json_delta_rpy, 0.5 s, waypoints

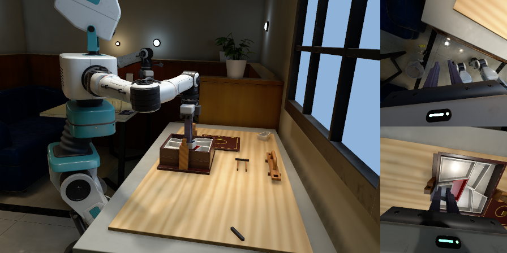R 364 -359 119, 0 0 -100, 60 80 0, 15. L 407 294 183, 1 0 -100, -5 -100 0, 28. Base. Camera -151 -1390 519, 43 86 -27, 90 -44 4

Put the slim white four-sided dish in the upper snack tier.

{"right": {"position": {"x": -0.1, "y": 0.0, "z": -14.5}, "grip": 0.18}, "left": {"position": {"x": -0.1, "y": 0.0, "z": 0.0}}}
